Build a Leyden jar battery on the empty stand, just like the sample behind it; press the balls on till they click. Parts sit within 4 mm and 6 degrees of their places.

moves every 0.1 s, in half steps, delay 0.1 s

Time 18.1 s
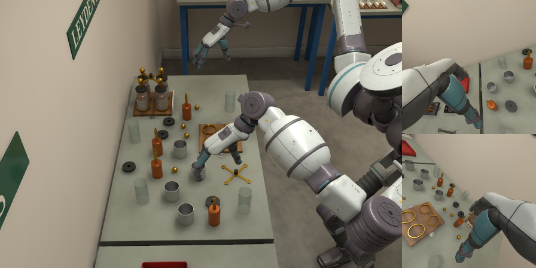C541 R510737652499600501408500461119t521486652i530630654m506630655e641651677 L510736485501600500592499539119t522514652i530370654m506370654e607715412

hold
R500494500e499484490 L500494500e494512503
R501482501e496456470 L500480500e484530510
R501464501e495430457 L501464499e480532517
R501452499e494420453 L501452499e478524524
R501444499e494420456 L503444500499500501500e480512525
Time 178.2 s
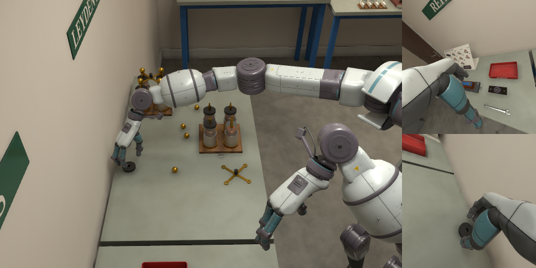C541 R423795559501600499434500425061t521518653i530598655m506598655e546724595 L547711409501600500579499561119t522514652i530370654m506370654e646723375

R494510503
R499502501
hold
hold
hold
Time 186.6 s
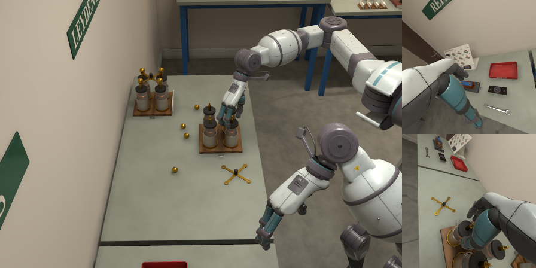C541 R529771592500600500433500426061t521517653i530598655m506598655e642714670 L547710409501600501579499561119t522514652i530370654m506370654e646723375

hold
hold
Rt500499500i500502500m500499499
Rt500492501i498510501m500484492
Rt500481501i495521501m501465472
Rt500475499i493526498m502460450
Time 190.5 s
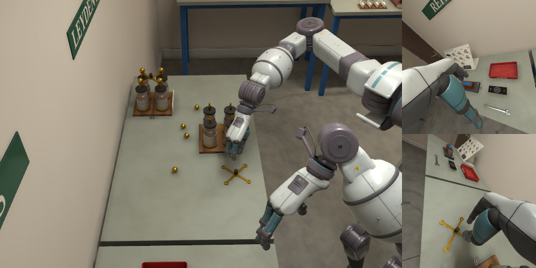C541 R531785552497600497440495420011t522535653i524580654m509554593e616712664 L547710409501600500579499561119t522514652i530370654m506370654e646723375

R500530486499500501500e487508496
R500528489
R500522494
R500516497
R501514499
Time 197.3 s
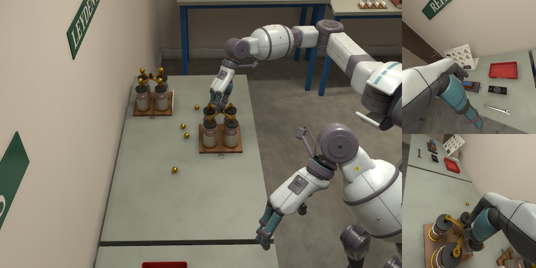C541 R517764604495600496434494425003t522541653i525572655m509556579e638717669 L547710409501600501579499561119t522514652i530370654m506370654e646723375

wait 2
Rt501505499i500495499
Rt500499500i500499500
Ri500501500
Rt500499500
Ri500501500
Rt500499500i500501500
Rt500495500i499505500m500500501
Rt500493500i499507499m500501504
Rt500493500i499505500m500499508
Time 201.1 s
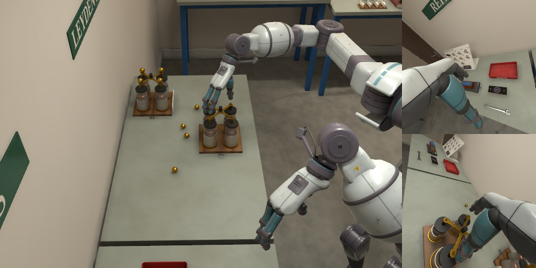C541 R516759605495600496434494425119t522487652i530628654m506629654e637717669 L547710409501600501579499561119t522514652i530370654m506370654e646723375

R460490502501500499500t499510501i500490500m500489500
R453490503501500499500t499511500i500489500m500489500
R443494505t499511500i500489500m500489500
R439498503503500497500t500511500i500489500m500489500
R439504503t500511500i500489500m500489500e442500483
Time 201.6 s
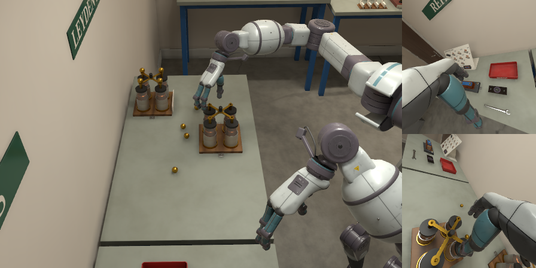C541 R505756605497600497434496425089t521501653i529610654m506611654e625715667 L547710409501600500579499561119t522514652i530370654m506370654e646723375

R442514503t500511500i500489500m500489500
R445522506503502500500t500511500i500489500m500489500
R450532506t500511500i500489500m500489500
R455538502503500500500t500510500i500489500m500489500
R460546502t500510500i500495500m500495500
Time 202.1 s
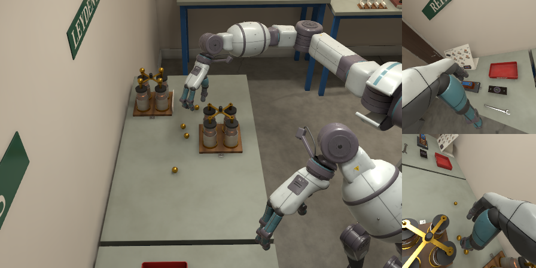C541 R490760606499600499433498426055t521518653i529592655m506594654e612714662 L547710409501600500579499561119t522514652i530370654m506370654e646723375

R467550501501500499500t500510500i500496500m500495500
R476556504t501500500m500499500
R480556502t501503499i500494499m500496499e485508493
R484558501t500501500i500499500m500498500
R487560501501500501500t500501500m499500500
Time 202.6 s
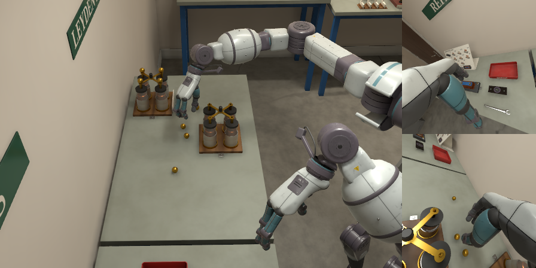C541 R482774607500600500433500425038t522527653i529584654m506586654e605714659 L547710409501600501579499561119t522514652i530370654m506370654e646723375

R492558500t500504500i500499500m500499500
R494554500t500502500i500501500m500499500
R499552501t500502500i500499500m500499500
R499548501i501502500
R500538500
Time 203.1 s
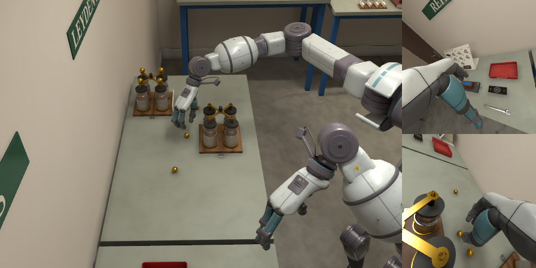C541 R480788607500600500434500425033t522531653i529583654m506584654e601715657 L547710409501600501579499561119t522514652i530370654m506370654e646723375

R500528500i500501500
R500522500
R500518500
hold
R500504500
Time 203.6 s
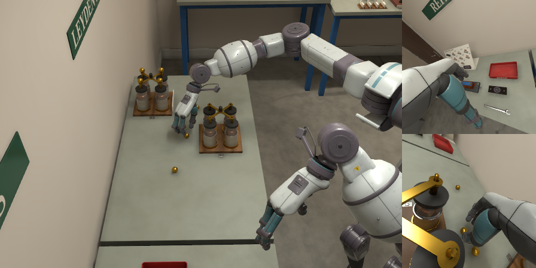C541 R480796607500600500433500425033t522531653i530584654m506584654e600715657 L547710409501600501579499561119t522514652i530370654m506370654e646723375

hold
hold
R500518500e497508500
R500536500
R500542500
R499534501
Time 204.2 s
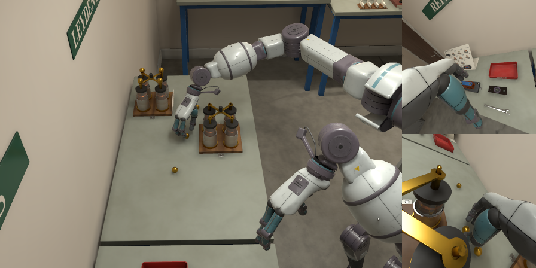C541 R480800607500600500434500425033t522531653i530584654m506584654e599716656 L547711409501600501579499561119t522514652i530370654m506370654e646723375

R501522501
hold
R501502499
hold
hold
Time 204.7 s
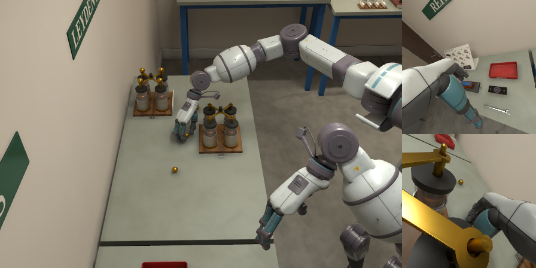C541 R480804607500600500433500425033t522531653i530584654m506584654e598716656 L547710409501600501579499561119t522514652i530370654m506370654e646723375

hold
R500476500
R500448500
R500416500
R501402501e518498510
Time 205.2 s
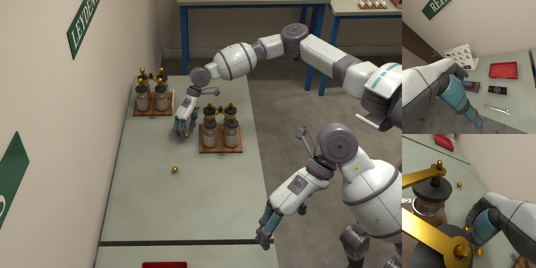C541 R480798607499600500433500425033t522531653i530584654m506584654e599716656 L547711409501600501579499561119t522514652i530370654m506370654e646723375

R500400500e511500506
R499412499e510500504
R499436501
R499458501
R500482500
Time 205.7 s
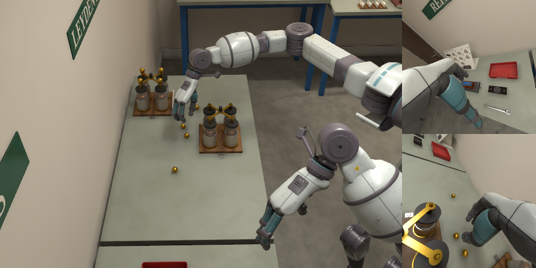C541 R480777607499600500433500425033t522531653i530584654m506584654e603715658 L547711409501600501579499561119t522514652i530370654m506370654e646723375

R499494499
R499500499
hold
R500504500
R500518500
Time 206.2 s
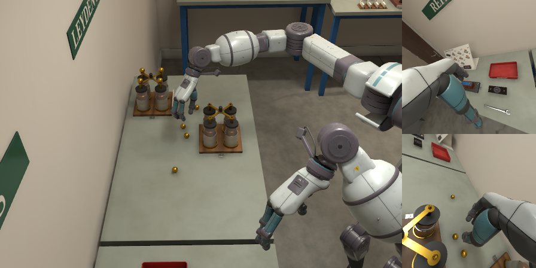C541 R480775607500600500433500425033t522531653i530584654m506584654e603715658 L547711409501600501579499561119t522514652i530370654m506370654e646723375

R500536500
R500558500
R500572500
R501574501499500499500
R500562500
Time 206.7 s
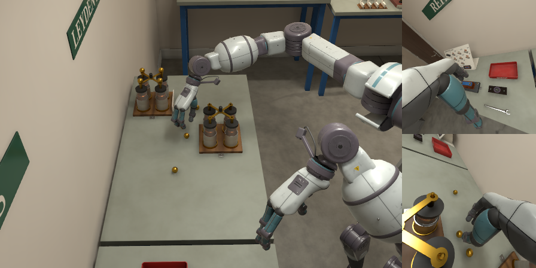C541 R480788607500600500433500425033t522531653i530584654m506584654e602715657 L547710409501600501579499561119t522514652i530370654m506370654e646723375

R500542500
R501526499e497508500
R501514501
R500504500
hold
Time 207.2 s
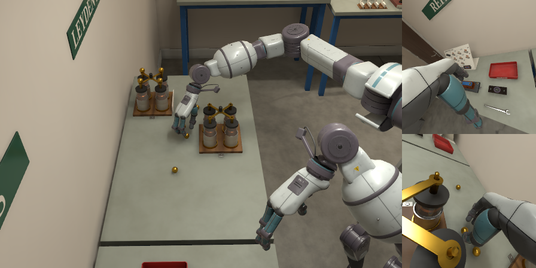C541 R480796607500600500433500425033t522531653i530584654m506584654e600716657 L547711409501600501579499561119t522514652i530370654m506370654e646723375

hold
R500518500
R499536501
R499544501
R497534500
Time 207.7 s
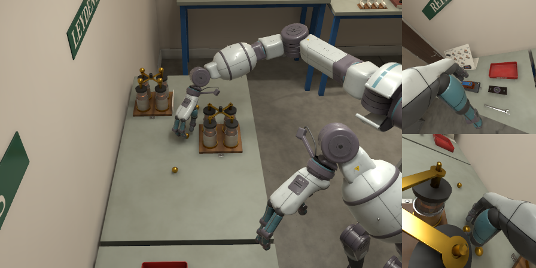C541 R480801607500600500434500425033t522531653i530584654m506584654e599716656 L547710409501600501579499561119t522514652i530370654m506370654e646723375

R500522500
R501508499
R501502499501500501500
hold
hold
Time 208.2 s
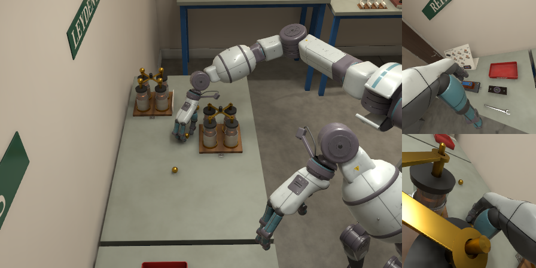C541 R480805607500600500434500425033t522531653i530584654m506584654e598716655 L547710409501600501579499561119t522514652i530370654m506370654e646723375

hold
R500476500
R501448501
R501418501
R501402501e518500510
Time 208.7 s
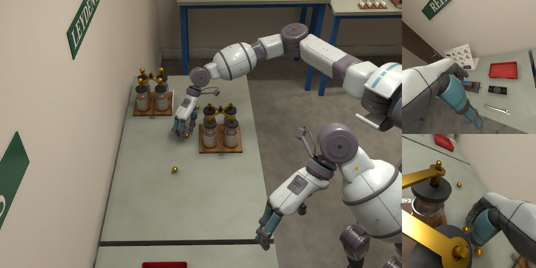C541 R480798607500600500434500425033t522531653i530584654m506584654e599715656 L547711409501600501579499561119t522514652i530370654m506370654e646723375

R499400499
R499412499
R499438501
R499460501
R500480500
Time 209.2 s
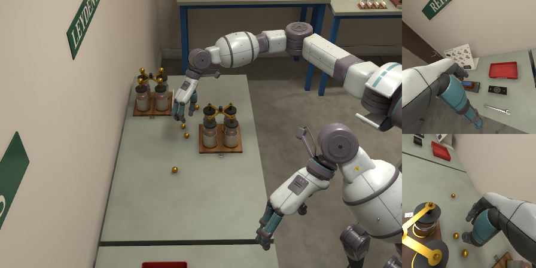C541 R480777607499600500433500425033t522531653i530584654m506584654e603715658 L547711409501600501579499561119t522514652i530370654m506370654e646723375

hold
hold
hold
R500518500
R500538500
R500560500
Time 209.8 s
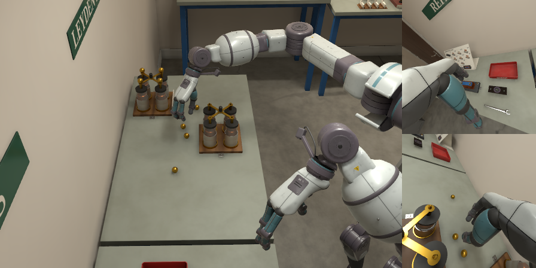C541 R480776607500600500433500425033t522531653i530584654m506584654e603714658 L547710409501600501579499561119t522514652i530370654m506370654e646723375

R500572500e493510498
R500572500
R500560500
R500544500
R500528500
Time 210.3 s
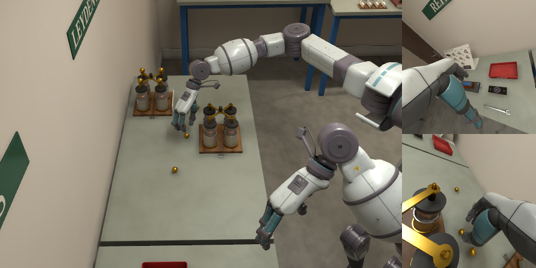C541 R480792607500600500433500425033t522531653i530584654m506584654e601716657 L547710409501600501579499561119t522514652i530370654m506370654e646723375

R500512500
hold
hold
hold
R501518499
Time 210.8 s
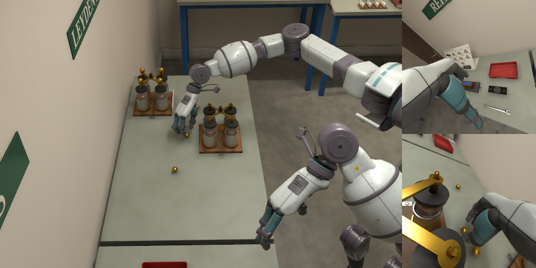C541 R480796607500600500433500425033t522531653i530584654m506584654e600716657 L547710409501600501579499561119t522514652i530370654m506370654e646723375

R501536499
R500544500
R499534501
R500522500
R500510500
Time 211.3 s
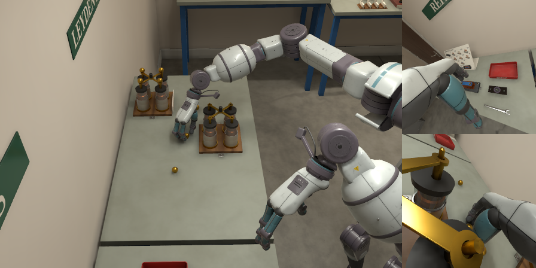C541 R480804607500600500434500425033t522531653i530584654m506584654e598716656 L547711409501600501579499561119t522514652i530370654m506370654e646723375

hold
hold
hold
R500472500
R501442499
R503410494500506500500e524498513
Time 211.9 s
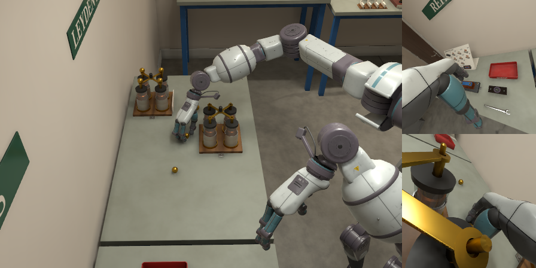C541 R480803607500600500434500425033t522531653i530584654m506584654e598716656 L547711409501600501579499561119t522514652i530370654m506370654e646723375

R507396490500516500500e531496515
R510396482503526500500e532492516
R513414476504534499500e529482513
R512432472503538500500e525484512
R515450472504540501500
